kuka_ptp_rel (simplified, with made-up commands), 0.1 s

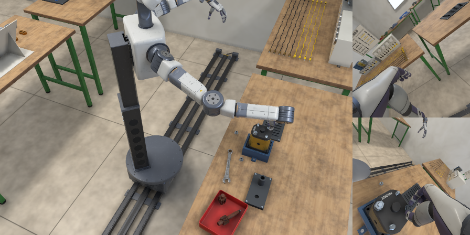R joints 65 64 -51 39 108 -97 -97, 515 -592 183, 0 0 -100, 34 94 0, 5, tips 15 33 124, 16 63 125, 7 43 73, -10 40 65, -22 39 58. L joints 60 54 -41 65 87 -75 -40, 646 424 217, 0 0 -100, -76 65 0, 96, tips 15 10 123, 21 -103 125, 4 -104 126, -13 -104 122, -29 -103 103. Torso joints 815. Base. Camera -216 -1457 1372, 19 66 -73, 95 -30 -3

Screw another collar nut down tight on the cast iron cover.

R: PTP_REL {A1 -4.80, A2 4.05, A3 1.28, A4 7.09, A5 2.17, A6 8.12, A7 9.77}
R: GRIP(0.0)
R: SET_thumb({thumb_x 0.0, thumb_y 1.2, thumb_z -0.3})
R: SET_index({index_x -0.1, index_y -0.9, index_z -0.4})
R: SET_middle({middle_x 0.0, middle_y 0.0, middle_z -1.7})
R: SET_ring({ring_x 0.0, ring_y -0.1, ring_z -1.7})
L: PTP_REL {A1 0.04, A2 -0.05, A3 -0.02, A4 -0.07, A5 -0.03, A6 -0.01, A7 -0.02}
